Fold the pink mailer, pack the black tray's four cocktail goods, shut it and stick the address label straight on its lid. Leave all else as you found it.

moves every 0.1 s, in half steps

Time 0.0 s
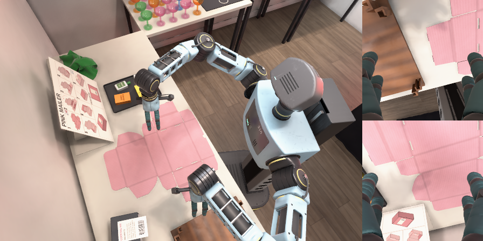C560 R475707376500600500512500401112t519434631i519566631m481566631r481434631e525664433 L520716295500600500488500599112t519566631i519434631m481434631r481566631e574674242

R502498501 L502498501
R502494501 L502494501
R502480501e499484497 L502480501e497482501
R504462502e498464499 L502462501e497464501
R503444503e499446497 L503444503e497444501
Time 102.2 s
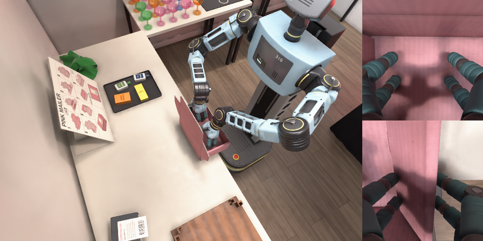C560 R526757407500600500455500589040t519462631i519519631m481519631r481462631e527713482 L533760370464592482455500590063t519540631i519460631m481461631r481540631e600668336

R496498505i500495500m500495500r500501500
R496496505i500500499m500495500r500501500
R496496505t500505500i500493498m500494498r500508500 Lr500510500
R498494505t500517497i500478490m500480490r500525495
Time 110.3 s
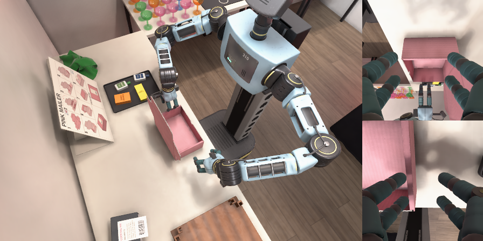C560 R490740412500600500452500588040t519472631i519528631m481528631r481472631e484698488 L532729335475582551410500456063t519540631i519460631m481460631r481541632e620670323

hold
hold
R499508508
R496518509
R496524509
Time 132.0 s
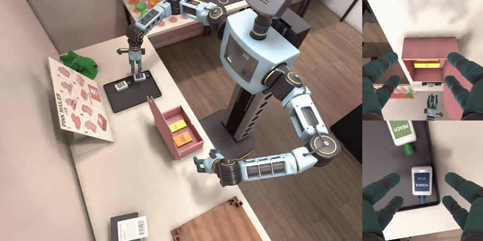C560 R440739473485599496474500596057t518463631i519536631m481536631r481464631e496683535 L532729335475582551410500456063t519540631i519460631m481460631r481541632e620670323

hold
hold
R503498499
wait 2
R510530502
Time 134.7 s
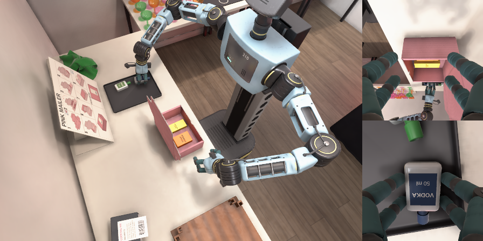C560 R446761470485599496475501597043t518471631i519530631m481530631r481470631e496689534 L532729335475582551410500456063t519540631i519460631m481460631r481541632e620670323

R502482501t500500501i500499500m500498500r500502500
R502462501t500506499i500490498m500490498r500510498
R502430501t500512497i500481495m500481495r500519495
R507406494500498500500t500516495i500476493m500476492r500524492
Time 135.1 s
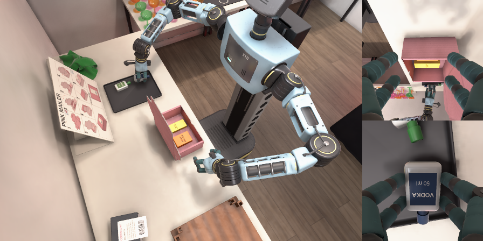C560 R446754469485599496475501597041t518472631i519529631m481529631r481472631e496688534 L532729335475582551410500456063t519540631i519460631m481460631r481541632e620670323

R527396475500494500500
R549400450500490500500t500514496e486480487
R575416422500486500500r500522493
R592436404500484500500
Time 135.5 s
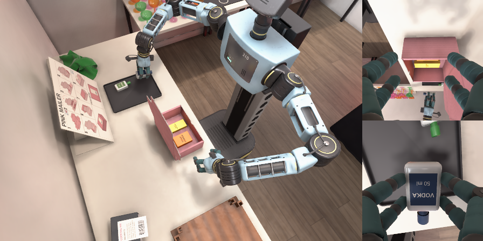C560 R453739461485599495470501595040t518473630i519529631m481529631r481472631e495684534 L532729335475582551410500456063t519540631i519460631m481460631r481541632e620670323

R602452393500482500500
R609466387500482500500
R610478385501482498500
R610490383501482498500
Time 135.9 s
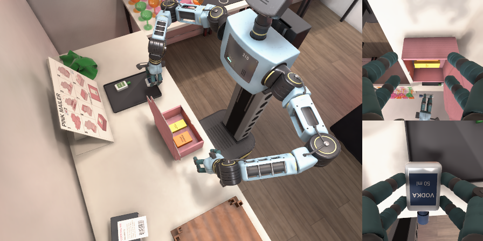C560 R470734443485599494461500592040t518473630i519529631m481529631r481472631e489687524 L532729335475582551410500456063t519540631i519460631m481460631r481541632e620670323

R605498381500484500500
R599502378498486499500
R590502376498490499500
R581504374
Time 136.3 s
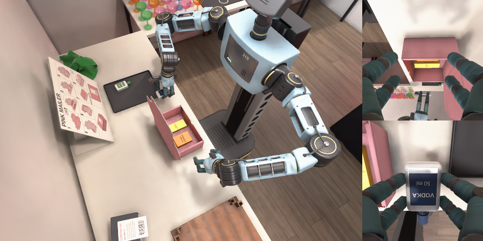C560 R485734424486599493454500589040t518473630i519529631m481529631r481472631e484692505 L532729335475582551410500456063t519540631i519460631m481460631r481541632e620670323

R571504372498496499500
R565506371
R562506370
R562506370497498501500
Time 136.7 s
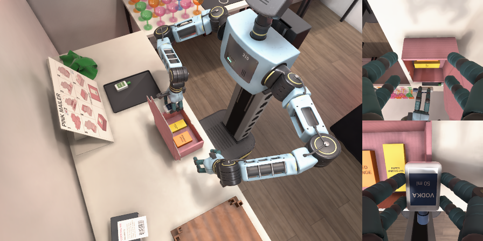C560 R495736403487599493453500588040t518473630i519529631m481529631r481472631e484695482 L532729334475582551410500456063t519540631i519460631m481460631r481541632e620670323

R562504370
R560504369497498501500
R560504369
R556504376497498501500
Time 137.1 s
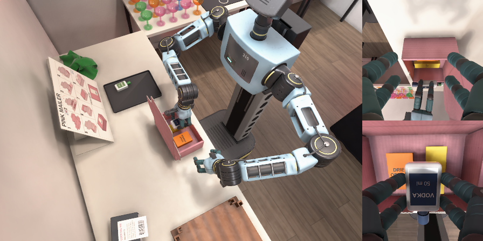C560 R505737381486599493453499588040t518473630i519529631m481529631r481472631e491693461 L532729334475582551410500456063t519540631i519460631m481460631r481541632e620670323

R541504411
R522502451
R507500484
hold
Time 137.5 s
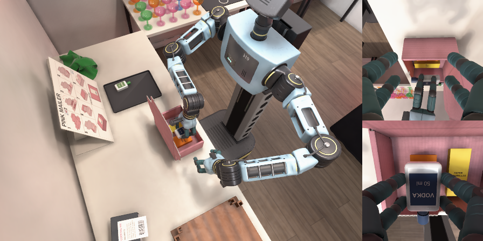C560 R509737372486599493452500588040t518473630i519529631m481529631r481472631e497692450 L532729334475582551410500456063t519540631i519460631m481460631r481541632e620670323

hold
hold
hold
hold
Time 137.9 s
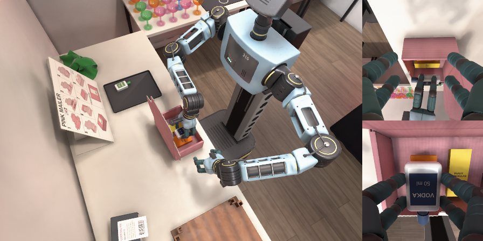C560 R509737372486599492452500588040t518473630i519529631m481529631r481472631e497692450 L532729334475582552410500456063t519540631i519460631m481460631r481541632e620670323

hold
hold
R495532502
R494564499
R492580499
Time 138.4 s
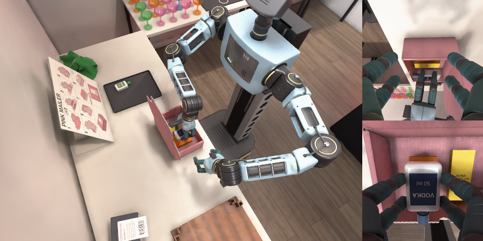C560 R508743372486599492452500588040t518473630i519529631m481529631r481472631e497693451 L532729335474582551410500456063t519540631i519460631m481460631r481541632e620670323

R496576500
R499566502
R501556503
R500540504
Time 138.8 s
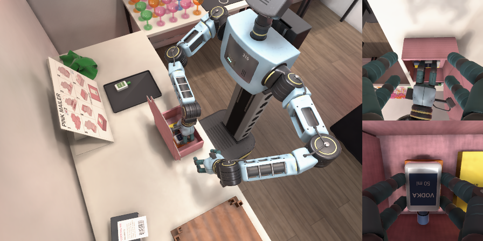C560 R507754372486599492452500588040t518473630i519529631m481529631r481472631e499698451 L532729334475582551410500456063t519540631i519460631m481460631r481541632e620670323

hold
hold
R501500503
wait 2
R501498503t500507498i500488497m500488497r500511497
R501490503t500499500i500499500m500499500r500499500
